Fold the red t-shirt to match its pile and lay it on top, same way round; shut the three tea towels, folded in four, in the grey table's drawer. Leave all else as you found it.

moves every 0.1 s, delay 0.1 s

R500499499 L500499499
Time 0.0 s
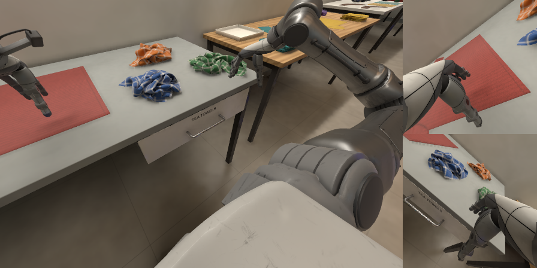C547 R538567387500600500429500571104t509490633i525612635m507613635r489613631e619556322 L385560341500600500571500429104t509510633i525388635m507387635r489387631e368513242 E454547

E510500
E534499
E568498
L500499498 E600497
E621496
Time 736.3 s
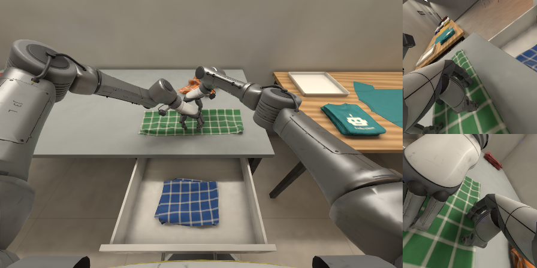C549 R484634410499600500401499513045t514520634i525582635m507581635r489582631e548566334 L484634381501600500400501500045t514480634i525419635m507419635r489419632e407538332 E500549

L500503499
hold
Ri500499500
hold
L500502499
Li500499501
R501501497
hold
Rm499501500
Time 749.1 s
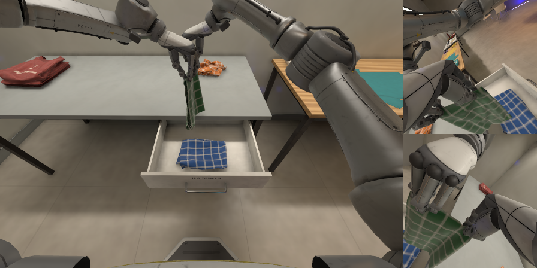C549 R486565409486599502402486512000t516537635i524551635m507554636r489551631e564534335 L486565379515599499401515500000t517460635i526447636m506443636r489448631e398502318 E500549

R527499481t503522492 L526499481t502479493
R534499475t503522492 L533499475t502479493
R537499474t503522492 L536499474t502479492
R536499475499499500500t503522492e540504487 L535499475t502479492
R533500477499498500500t503522492e534502488 L532499477t502479492
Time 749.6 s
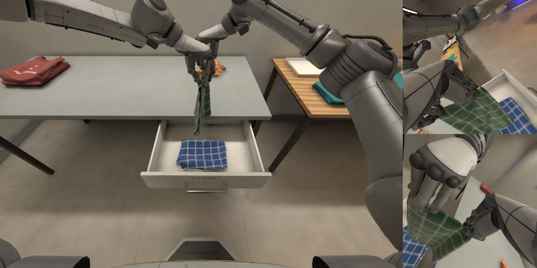C549 R500565399485599503402485513000t516537635i524551635m507554636r489551631e582537331 L499565369515599499401515500000t517460635i526446636m506443636r489448631e402499319 E500549

R531500479t503522492e531503487 L530499478t502479492
R530500481t503522493e528503487 L529499480t502479492
R529500482t503522493 L528500482t502479492
R527499484t503522492 L527499484t502479493
R526500486499499500500t503522492 L525499486t502479493
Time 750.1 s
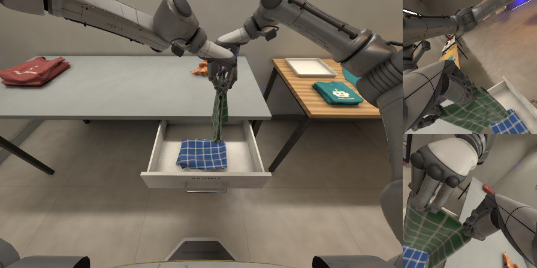C549 R517566389485599502402485511000t516537635i524551635m507554636r489551631e603538322 L517566358515599499401515500000t517460635i526447636m506443636r489448631e413495320 E500549

R524500489t503522492 L523500489t502479492
R523500492t503522492 L521500491t502479492
R521501495500499500500t503522492 L520500494t502479492
R519502497t503522492 L519502496501500500500t502479492
R518508498500500499500t503522492 L517508498t502479492
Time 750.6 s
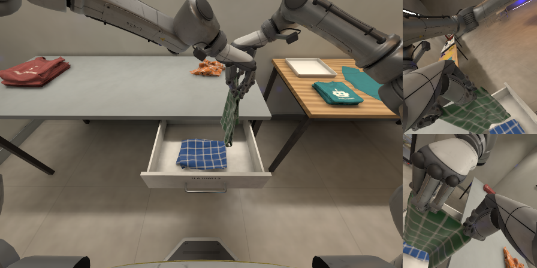C549 R529567385485599502402485510000t516537635i524551635m507554636r489551631e612540316 L528567355515599500401515501000t517460635i526447636m506443636r489448631e422494322 E500549

R517515499499500498500t503522493e506504495 L516515499t502479492
R516524500t503522493 L515524499t502479493
R515530500t503522492 L514530499t502479493
R513536499500500499500t503522492 L513536499t502479492
R512537499t503522492 L512537499t502479492
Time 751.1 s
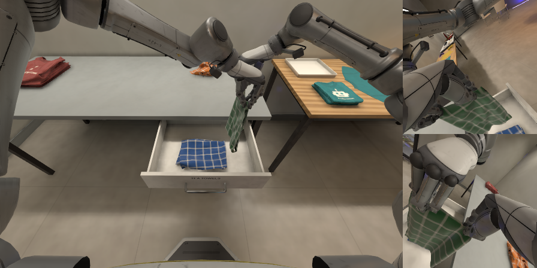C549 R537581385486599501401486510000t516537635i524551635m507554636r489551631e616546313 L537580355514599500401514501000t517460635i526446636m506443636r489448631e430502328 E500549

R509531499500500498500t503522492 L508532499t502479492
R505523499t503522492 L505523499t502479492
R501512499t503522492 L501513498t502479492
Rt503522492 L499504498t502479492
Rt503522492 Lt502479492
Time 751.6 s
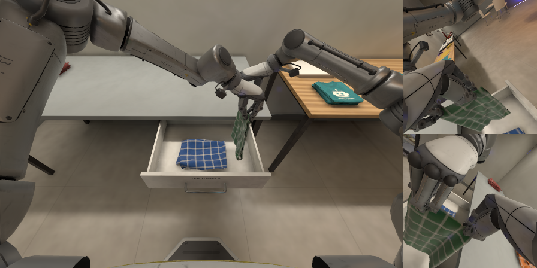C549 R540592385488599501401488510000t516537635i524551635m507554636r489551631e617551311 L540591355515599500401515501000t517460635i526447636m506443636r489448631e433510331 E500549

Rt503522493 Lt502479493
Rt503522493 Lt502479493
Rt503522492 Lt502479492
Rt503522492 Lt502479492
Rt503522492 Lt502479492
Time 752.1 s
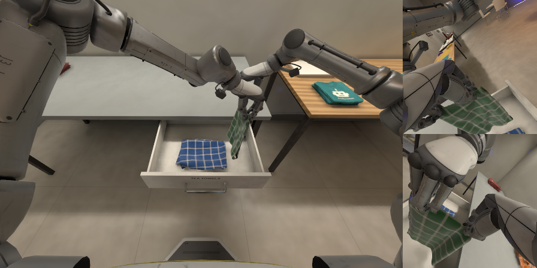C549 R540591385488599501401488510000t516537635i524551635m507554636r489551631e617551311 L540591355515599500401515501000t517460635i526446636m506443636r489448631e433510331 E500549

Rt503522492 Lt502479492
Rt503522492 Lt502479492
Rt503522492 L499499499t502479492
Rt503522492 Lt502479493
Rt503522492 Lt502479493
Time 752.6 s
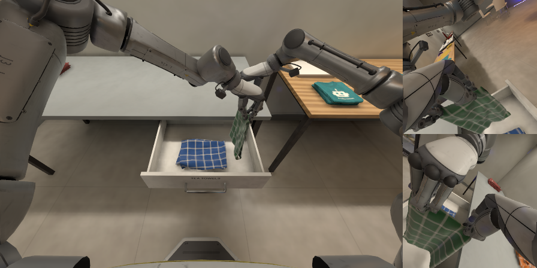C549 R540591385488599501401488510000t516537635i524551635m507554636r489551631e617551311 L540591355515599500401515501000t517460635i526447636m506443636r489448631e433510331 E500549

Rt503522492 Lt502479492
Rt503522493 Lt502479492
Rt503522493 Lt502479492
Rt503522492 Lt502479492
Rt503522492 Lt502479492
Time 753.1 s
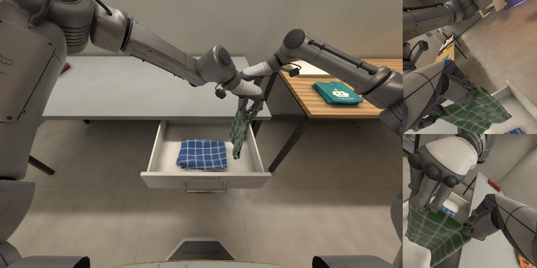C549 R540591385488599501401488510000t516537635i524551635m507554636r489551631e617551311 L540591355515599500401515501000t517460635i526447636m506443636r489448631e433510331 E500549

Rt503522492 Lt502479492
Rt503522492 Lt502479493
Rt503522492 Lt502479493
Rt503522492 Lt502479492
Rt503522492 Lt502479492
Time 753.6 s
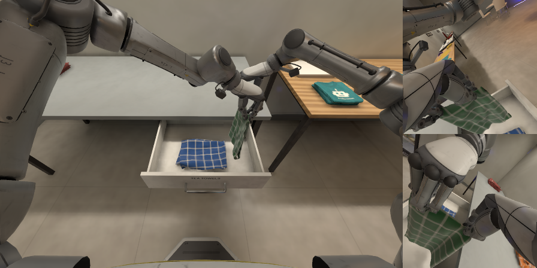C549 R540591385488599501401488510000t516537635i524551635m507554636r489551631e617551311 L540591355515599500401515501000t517460635i526446636m506443636r489448631e433510331 E500549

Rt503522492 Lt502479492
Rt503522493 Lt502479492
R494502498t503522493 L494502497t502479492
R488506496t503522492e495502504 L488506496t502479492
R480511495500500499500t503522492e492502507 L480511496t502479492
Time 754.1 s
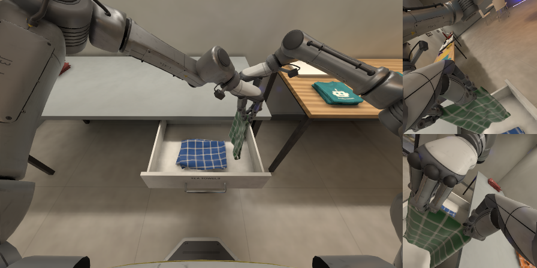C549 R538593385488599501401488510000t516537635i524551635m507554636r489551631e616552312 L538593355515599500401515501000t517460635i526447636m506443636r489448631e431511331 E500549

R474515496500500498500t503522492e488505510 L474516495t502479493
R471519497t503522492e485512511 L471519496t502479493
R471519498501500499500t503522492 L471519498t502479492
R473521498501500498500t503522492 L472521498t502479492
R474522498t503522492 L473522498t502479492
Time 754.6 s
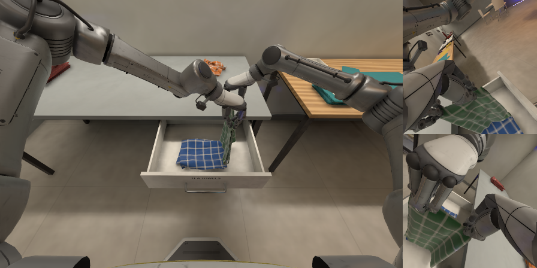C549 R526601384491600501401491510000t516537635i524551635m507554636r489551631e612554315 L526601354515599500401515501000t517460635i526446636m506443636r489448631e421515331 E500549

R474522499500500499500t503522492 L474522498t502479492
R474522499t503522492 L474523499t502479492
R475523499501500499500t503522492 L475524499t502479492
R476524499t503522493 L476524498t502479493
R476524499500500499500t503522493e480511509 L476524498500500499500t502479493
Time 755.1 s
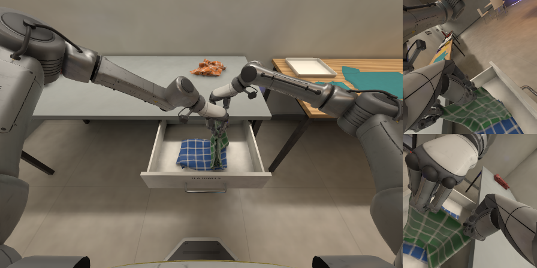C549 R512615384493600501401493510000t516537635i524551635m507554636r489551631e602563321 L511615354515599500401515500000t517460635i526447636m506443636r489448631e408527331 E500549

R476524499t503522492 L477525499t502479492
R476524499501500499500t503522492 L476525499t502479492
R477524499501500499500t503522492 L476524499t502479492
R477524499t503522492 L476524499t502479492
R476523499501500499500t503522492 L476524498500500499500t502479492
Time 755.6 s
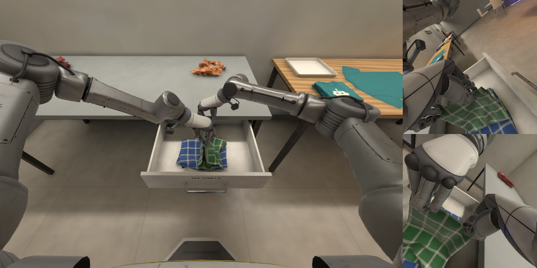C549 R500627384495600500401495510000t516537635i524551635m507554636r489551631e593568324 L500627354516599500401516501000t517460635i526447636m506443636r489448631e399537329 E500549

R476524498500500498500t503522492 L476524498t502479492
R476523499t503522492 L476524499t502479493
R476523499501500499500t503522492 L476524499t502479493
R476524499501500499500t503522492 L476523499500500499500t502479492
R476524499501500498500t503522492 L477524498t502479492
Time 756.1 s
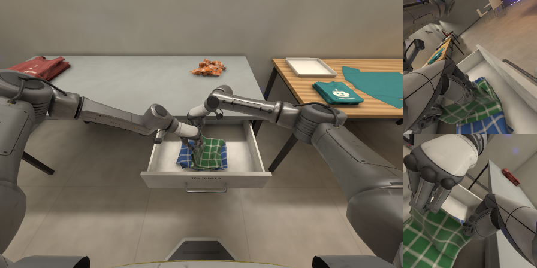C549 R486642384498600500401498510000t516537635i524551635m507554636r489551631e578577327 L486642354518598500402518501000t517460635i526446636m506443636r489448631e387552323 E500549

R476523499501500498500t503522492 L476525499t502479492
R477523499501500497500t503522492e467508503 L477524499500500499500t502479492
R477524499500500497500t503522492 L477524498t502479492
R477523499500500497500t503522492 L477524498t502479492
R477523499t503522492 L477524499t502479493
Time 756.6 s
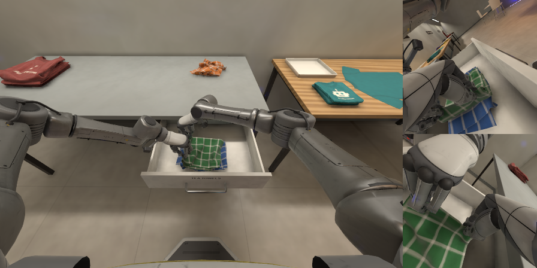C549 R475655384502600499401502510000t516537635i524551635m507554635r489551631e565581328 L475654354519598500402519501000t517460635i526447636m506443636r489448631e381562317 E500549

R481519499501500498500t503522492 L481520499500500500500t502479493
R486514499t503522492 L487515498t502479492
R493507499501500499500t503522492 L493508499500500500500t502479492
Rt503522492 Lt502479492
Rt503522492 L501499499t502479492
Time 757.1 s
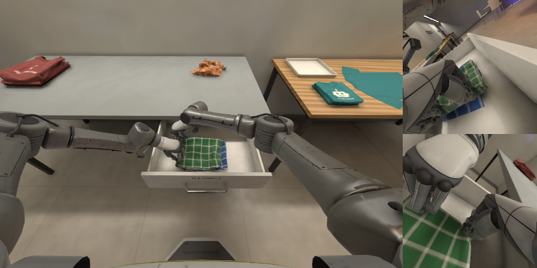C549 R467663384505600499401505510000t516537635i524551635m507554635r489551631e552585327 L467663354520598500402520501000t517460635i526447636m506443636r489448631e378569313 E500549

Rt503522492 Lt502479492
Rt503522492 Lt502479492
R503494499t503522492 L503494499t502479493
R507488499501500501500t503522492 L507488499t502479493
R512480499501500502500t503522492 L512481499t502479492
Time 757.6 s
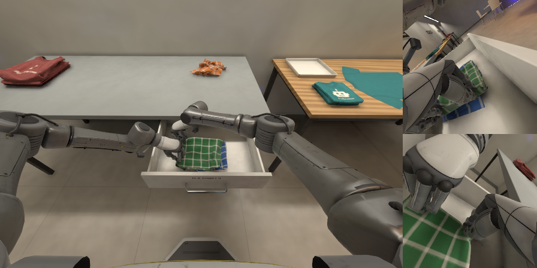C549 R468661384505600500401505510000t516537635i524551635m507554635r489551631e552585327 L468661354520598500402520501000t517460635i526447636m506443636r489448631e378569313 E500549

R516475499500500503500t503522492 L516475498t502479492
R519472499500500503500t503522492e525487504 L517472499500500501500t502479492
R520472499500500503500t503522492 L518472499t502479492
R520472499500500503500t503522492 L519473499500500501500t502479492
R520473499499500503500t503522492 L519474499t502479492
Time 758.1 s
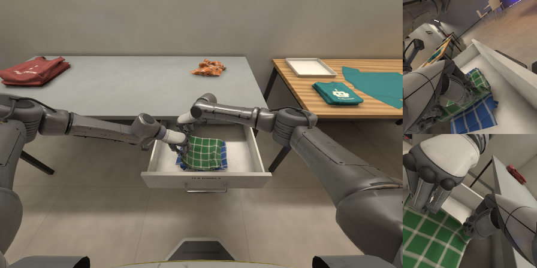C549 R477647384500600501401500510000t516537635i524551635m507554635r489551631e569579329 L476647354518598500402518501000t517460635i526447636m506443636r489448631e381557318 E500549

R521473499t503522492 L520474499t502479493
R521474499t503522492 L521474499t502479493
R522475499500500501500t503522492 L522475499500500501500t502479492
R523476499500500502500t503522492 L522476498t502479492
R524476499t503522492 L523476499t502479492
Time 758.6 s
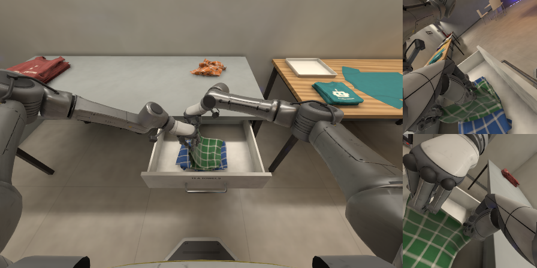C549 R488635384497600501401497510000t516537635i524551635m507554635r489551631e581573328 L487635354517599500401517501000t517460635i526446636m506443636r489448631e388545323 E500549

R524476499t503522493 L523476499t502479492
R524476499500500501500t503522493e520486497 L523477498500500501500t502479492
R524477499t503522492 L523478498t502479492
R525477499499499501500t503522492 L524477499t502479493
R525477499499499501500t503522492 L524477499t502479493
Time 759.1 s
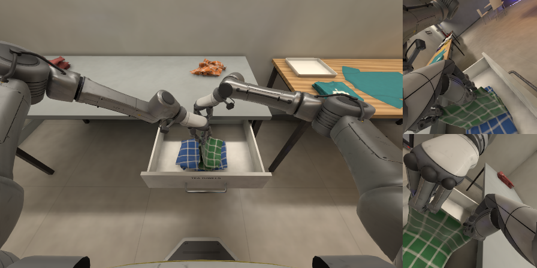C549 R500623384495600501401495510000t516537635i524552635m507554635r489551631e593566325 L499622354516599500401516501000t517460635i526447636m506443636r489448631e397534328 E500549

R523476499t503522492 L524477499t502479492
R523476499500500501500t503522492 L523476499500500500500t502479492
R523474499t503522492 L522475499t502479492
R523474499499500501500t503522492 L521475498t502479492
R523474499499500501500t503522492 L522475498500500500500t502479492
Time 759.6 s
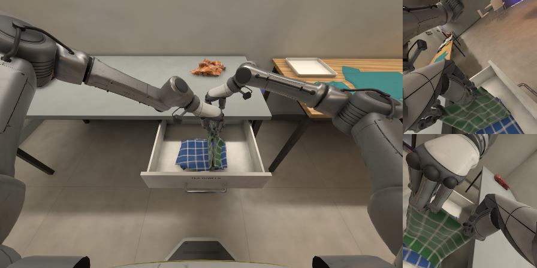C549 R512610384493600501401493510000t516537635i524552635m507554635r489551631e602560321 L511610354516599500401516501000t517460635i526447636m506443636r489448631e407524330 E500549

R523475499500500501500t503522493 L522475499t502479492
R524476499500500502500t503522493e513486494 L523477499500500501500t502479493
R524478499t503522492e513487493 L523479499t502479493
R525482499t503522492 L525482498t502479492
R526486499t503522492 L526486499t502479492
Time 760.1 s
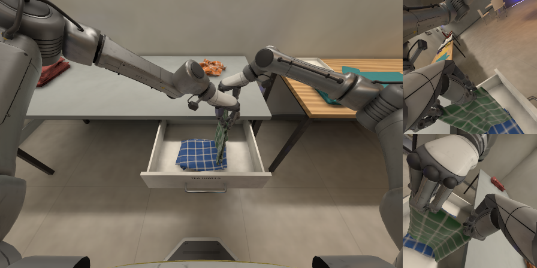C549 R524599384490600501401490510000t516537635i524552635m507554636r489551631e611553317 L524599353514599499401514501000t517460635i526446636m506443636r489448631e419514331 E500549

R529488499t503522492 L528489499t502479492
R530490499t503522492 L529491499t502479492
R526493499t503522492 L525493499t502479492
R520495499t503522493 L519495499t502479492
R511497499500500500500t503522493 L510498498t502479493
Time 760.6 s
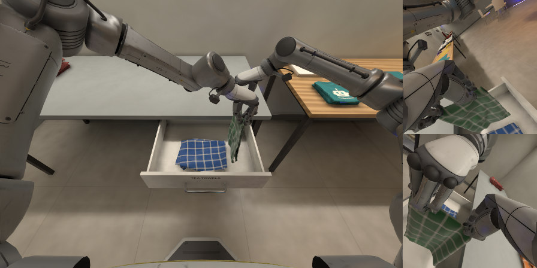C549 R537595384490600501401490510000t516537635i524552635m507554636r489551631e616552312 L537595354514599499401514501000t517460635i526447636m506443636r489448631e429511331 E500549

R503498499t503522492 Lt502479493
Rt503522492 L499499499t502479492
Rt503522492 L498499499t502479492
Rt503522492 Lt502479492
Rt503522492 Lt502479492
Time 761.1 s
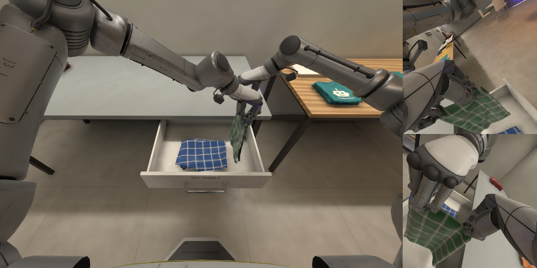C549 R539595384490600501401490510000t516537635i524552635m507554636r489551631e618551311 L539595353515599500401515501000t517460635i526447636m506443636r489448631e432511331 E500549

Rt503522492 Lt502479492
Rt503522492 Lt502479492
Rt503522492 Lt502479493
Rt503522492 Lt502479493
Rt503522492 Lt502479492
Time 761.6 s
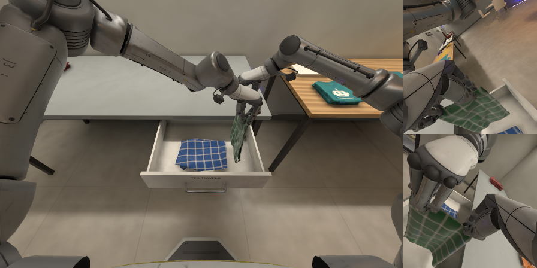C549 R539595384490600501401490510000t516537635i524552635m507554636r489551631e618551311 L539595353515599500401515501000t517460635i526447636m506443636r489448631e432511331 E500549

Rt503522492 Lt502479492
Rt503522493 Lt502479492
Rt503522493 Lt502479492
Rt503522492 Lt502479492
Rt503522492 Lt502479492
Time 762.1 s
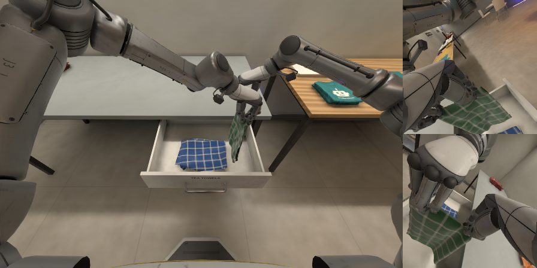C549 R539595384490600501401490510000t516537635i524552635m507554636r489551631e618551311 L539595353515599500401515501000t517460635i526447636m506443636r489448631e432511331 E500549

Rt503522492 Lt502479493
Rt503522492 Lt502479493
Rt503522492 Lt502479492
R499499499t503522492 Lt502479492
R500501499t503522492 L499501499t502479492
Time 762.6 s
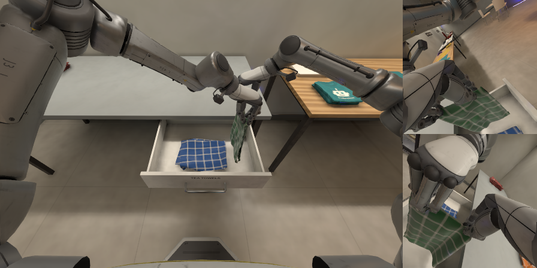C549 R539595384490600501401490510000t516537635i524552635m507554636r489551631e618551311 L539595353515599500401515501000t517460635i526446636m506443636r489448631e432511331 E500549

R500504499t503522492 L500504499t502479492
R500507499t503522492 L501507498t502479492
R501508499t503522492 L501508498t502479492
R501508499t503522493 L501509498t502479493
R501508499t503522493 L501508498t502479493
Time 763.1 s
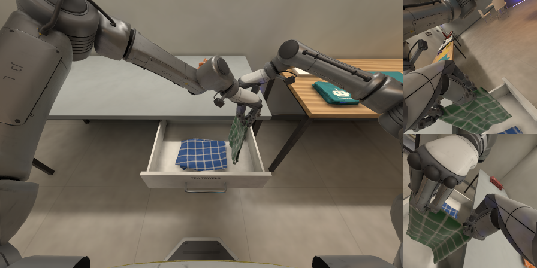C549 R540599384490600501401490510000t516537635i524552635m507554636r489551631e618554310 L540599353515599500401515501000t517460635i526447636m506443636r489448631e433514332 E500549

R501506499t503522492 L500506499t502479492
R500504499t503522492 L500504499t502479492
Rt503522492 Lt502479492
Rt503522492 Lt502479492
Rt503522492 Lt502479492
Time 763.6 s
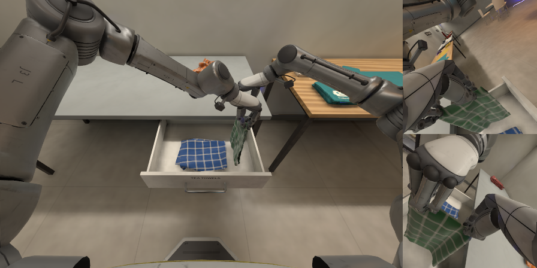C549 R540601384490600501401490510000t516537635i524552635m507554636r489551631e618555310 L540601353515599500401515501000t517460635i526447636m506443636r489448631e434516333 E500549

Rt503522492 Lt502479492
Rt503522492 Lt502479493
Rt503522492 Lt502479493
Rt503522492 Lt502479492
Rt503522493 Lt502479492
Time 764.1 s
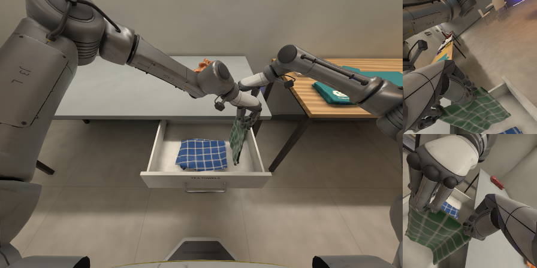C549 R540601384490600501401490510000t516537635i524552635m507554636r489551631e618555310 L540601353515599500401515501000t517460635i526446636m506443636r489448631e434516333 E500549

Rt503522493 Lt502479492
R496499499t503522492 L495500499t502479492
R477503499t503522492e487502511 L476504499t502479492
R456509499500500498500t503522492e476504519 L456509498500500499500t502479492
R444514499t503522492e469508523 L445514498t502479493
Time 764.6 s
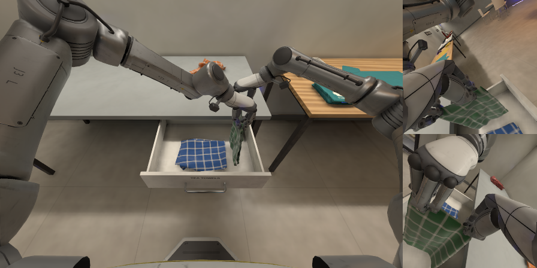C549 R531604384491600501401491510000t516537635i524552635m507554636r489551631e613556314 L531604354515599500401515501000t517460635i526447636m506443636r489448631e424518333 E500549

R444518499500500498500t503522492e467512522 L444519499t502479493
R449524498500500498500t503522492e466515520 L449525498t502479492
R453529498501500498500t503522492e466515518 L453529498500500500500t502479492
R455532499501500498500t503522492 L455533498t502479492
R456534499t503522492 L456535499499500499500t502479492
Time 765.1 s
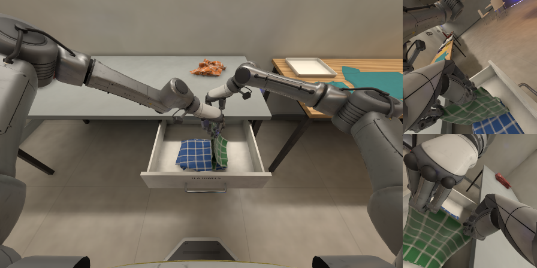C549 R505617384495600500401495510000t516537635i524552635m507554636r489551631e596562324 L505617354516599501401516500000t517460635i526446636m506443636r489448631e401530329 E500549

R457536499501500499500t503522492 L457537499t502479492
R459539499501500498500t503522492 L459538499t502479492
R461539499501500498500t503522492 L461539499500500500500t502479493
R463540498501500498500t503522492 L463541498t502479493
R465540498501500498500t503522492 L465541498t502479492
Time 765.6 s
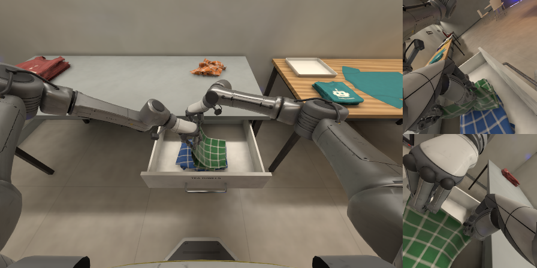C549 R484639384499600499400499510000t516537635i524552635m507554636r489551631e576574329 L483638354518598500402518501000t517460635i526446636m506443636r489448631e385548322 E500549

R467540499t503522492e457519501 L467541499500500499500t502479492
R471538499501500499500t503522492 L471539499t502479492e486539484
R475535499501500498500t503522492 L474536499t502479492
R481528499501500498500t503522492 L480528499t502479492
R486519499501500498500t503522492 L486520499t502479492
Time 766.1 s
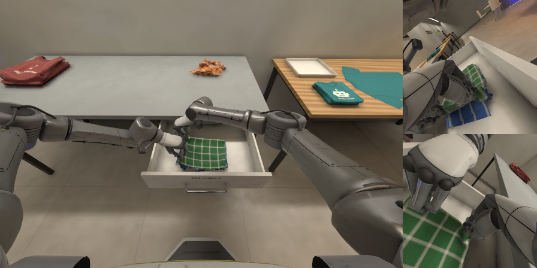C549 R469658384503600499400503510000t516537635i524552635m507554636r489551631e556583328 L469658354519598500402519501000t517460635i526446636m506443636r489448631e378565314 E500549

R492511499t503522492 L492512499500500500500t502479493
R496506499501500498500t503522492 L497506499500500499500t502479493
R499502500t503522492 L499502499t502479492
Rt503522492 Lt502479492
Rt503522492 L501499499t502479492
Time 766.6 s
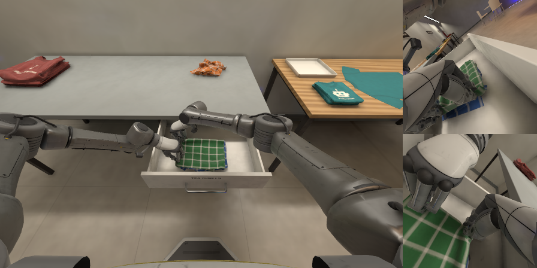C549 R466662384505600500401505510000t516537635i524552635m507554636r489551631e551585327 L466662354520598499402520501000t517460635i526446636m506443636r489448631e377569312 E500549

Rt503522492 Lt502479492
R501499499t503522492 Lt502479492
R499499499t503522492 L500499499500500501500t502479492
R497499499500500501500t503522492 L497499499500500502500t502479493
R494500499t503522492 L495500499500500504500t502479493
R493501499t503522492 L493500499500500505500t502479492
